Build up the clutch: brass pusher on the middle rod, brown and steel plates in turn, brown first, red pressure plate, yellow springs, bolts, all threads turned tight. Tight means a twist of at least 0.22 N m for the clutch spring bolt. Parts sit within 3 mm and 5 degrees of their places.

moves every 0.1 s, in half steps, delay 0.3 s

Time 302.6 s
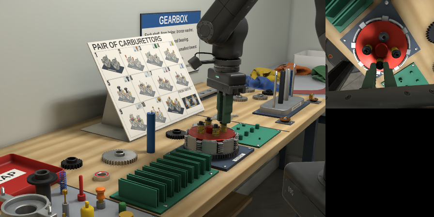C514 R536581517500600500450500587014e562446473

R499500498500476500500
hold
R502498499500500500500
hold
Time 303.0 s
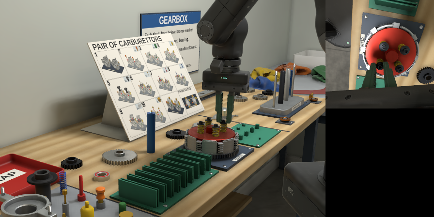C514 R536581516500600500405500530014e562446472

R501498498500508500500
R501498498500550500500
R501498498500596500500
R501498498500616500500
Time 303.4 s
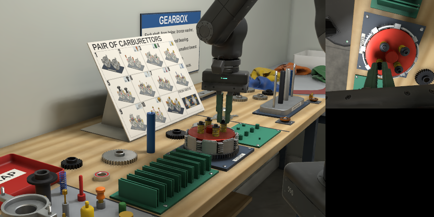C514 R536582516500600500404500529008e562446473

R503498497500618500500
R503498497500618500500
R503498497500620500500
R503498497499620498500
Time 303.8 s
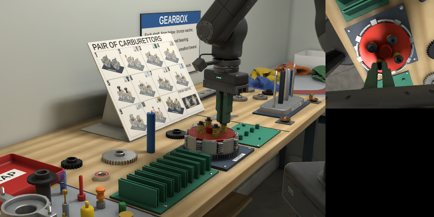C514 R536582517500600500445500583008e562446472

R503500497499620498500
R503500497500620500500
R503500497500620500500
R503500497498620501500
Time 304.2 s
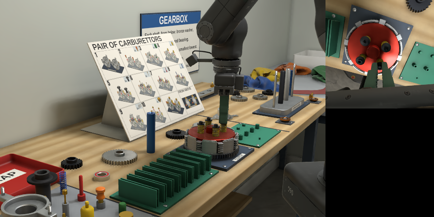C514 R536582517500600500520500598008e562446472

R503498497498618501500
R503498497500618500500
R503498497500620500500
R501500498500620500500
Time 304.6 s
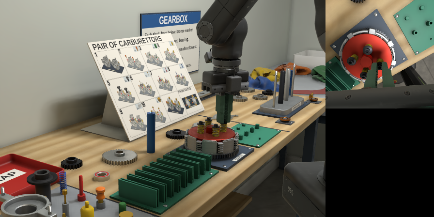C514 R536582517500600500594500535008e562446473

R501500498500620500500
R501498498500620500500
R501498498500620500500
R501498498500620500500
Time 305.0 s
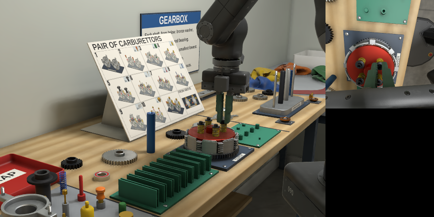C514 R536582517500600500586500449008e562446473

R501498498500618500500
R501500498500618500500
R501500498500612500500
R501500498500572500500
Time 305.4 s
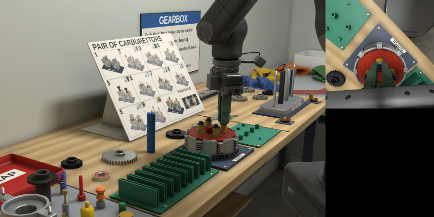C514 R536582517500600500514500401008e562446473

hold
hold
hold
hold
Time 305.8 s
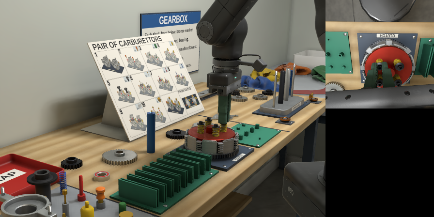C514 R536582516500600500451500413009e562446473

hold
hold
hold
R501500498500500500511
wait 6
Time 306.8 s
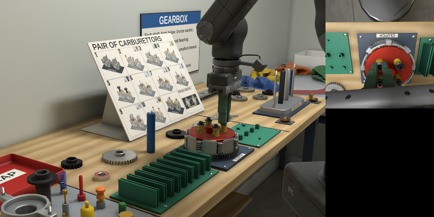C514 R536582516500600500451500413018e562446473

hold
R507476510502496501500
R517438530504490501500
R529414550508476500495
R535412565512460497500
R537422573519442495500
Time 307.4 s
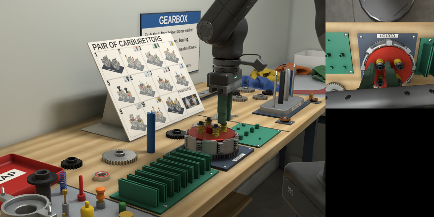C514 R536580517500600500452500412020e563445472

R538434574524424491500
R537442573529412485500
R535446571529408479500
R534446569530406473500
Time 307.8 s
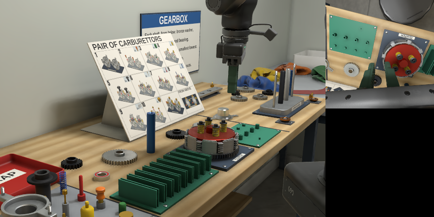C514 R543562531500600509480509402020e575441466

R534446569532408466500
R534446569532410460500
R536446569530412452500
R533450565526422453500
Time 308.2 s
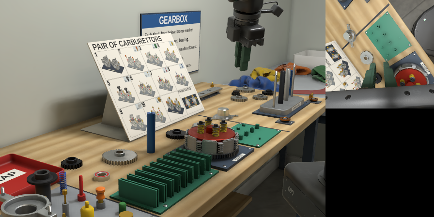C514 R551550547501595530547526416015e582439462

R526456555523434456500
R519466538517452466500
R512480521511472480500
R505490509506488492500
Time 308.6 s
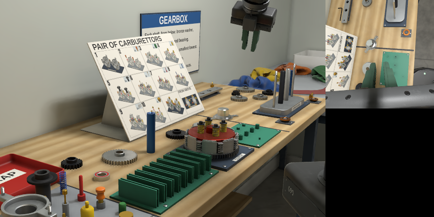C514 R559539562503586551594515469015e585439460

hold
hold
R501500498500500500500
hold
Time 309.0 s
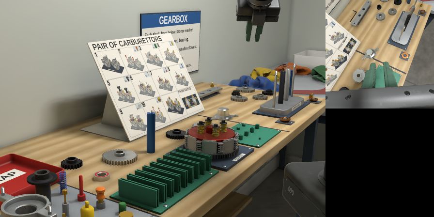C514 R562534568504580560600500494015e586439460

hold
R485498477498490499500
R468498453495476495500
R446500422492462494500
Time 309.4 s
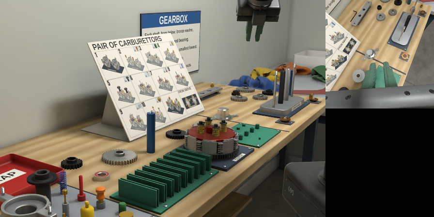C514 R562534568504580560600500494015e586439460

R430502399488450493500
R422502387485442492500
R421502383485440490500
R420502381485438492500
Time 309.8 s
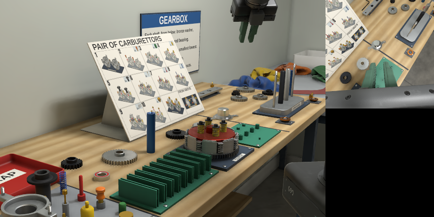C514 R553534556494583556599497515015e588438454

R418502382486436496500
R418500382489436499500
R418500382490434501500
R420500379490432503500
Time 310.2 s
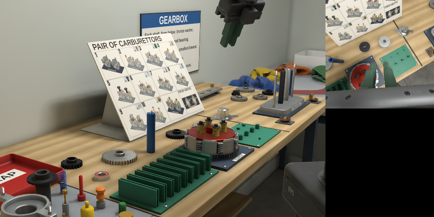C514 R538534535480588543585494552015e596437444

R420500379491430505500
R420498379491430507500
R420498379493430510500
R422498379494428514500
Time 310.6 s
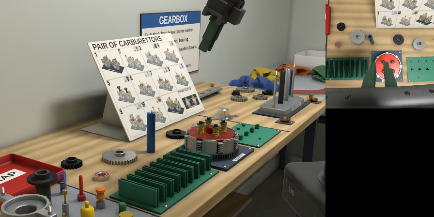C514 R519535506462590520545499589015e602438440

R422496379495428518500
R422496379496430522500
R425496382496430522500
R435496396495438520500
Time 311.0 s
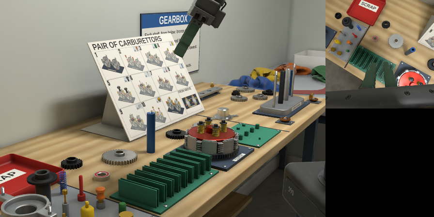C514 R502534480452587494494503600015e601437442

R447496415494450516500
R467496443497468511500
R483498470498482507500
hold
